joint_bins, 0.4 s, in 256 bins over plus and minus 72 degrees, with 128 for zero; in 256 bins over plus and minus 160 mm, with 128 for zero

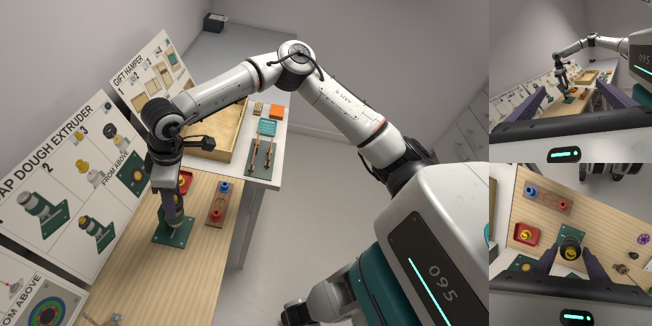R joints -60 136 54 80 -67 80 -145, 534 -328 145, 1 0 -100, 15 99 0, 63. L joints 11 61 8 136 129 -49 138, 347 102 348, 22 -97 -7, -97 -21 -10, 128. Torso joints 368. Base. Camera 497 73 721, -21 -65 -73, -98 19 12

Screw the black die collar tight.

128 129 128 128 128 129 117 125 128 128 128 128 128 128 128 255 128 128 128 128
